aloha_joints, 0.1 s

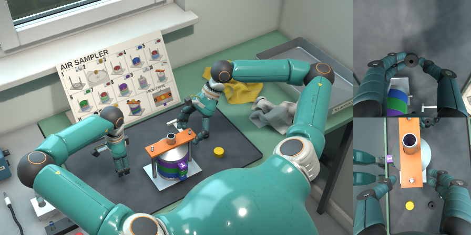R joints 95 81 -58 121 114 -67 62, 427 -121 158, 0 50 -86, 100 -1 -1, 65, tips 0 -42 145, 12 40 146, -12 41 146. L joints 113 55 -88 101 -83 77 65, 501 108 50, 1 -1 -100, 100 -8 1, 23, tips 0 20 145, 12 -20 146, -12 -19 146. Torso joints 415. Base. Camera -433 431 1222, 62 -36 -70, -52 -85 -1
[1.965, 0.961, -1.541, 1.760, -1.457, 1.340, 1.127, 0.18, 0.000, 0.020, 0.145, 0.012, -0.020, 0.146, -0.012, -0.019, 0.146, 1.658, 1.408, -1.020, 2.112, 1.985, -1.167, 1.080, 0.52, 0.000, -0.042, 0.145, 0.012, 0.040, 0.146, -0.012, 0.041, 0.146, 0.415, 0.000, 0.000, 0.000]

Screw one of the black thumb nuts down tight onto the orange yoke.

[2.040, 0.983, -1.537, 1.761, -1.387, 1.382, 1.259, 0.06, 0.000, 0.011, 0.142, 0.012, -0.012, 0.144, -0.012, -0.012, 0.144, 1.657, 1.408, -1.020, 2.112, 1.985, -1.166, 1.079, 0.52, 0.000, -0.042, 0.145, 0.012, 0.040, 0.146, -0.012, 0.041, 0.146, 0.415, 0.000, 0.000, 0.000]
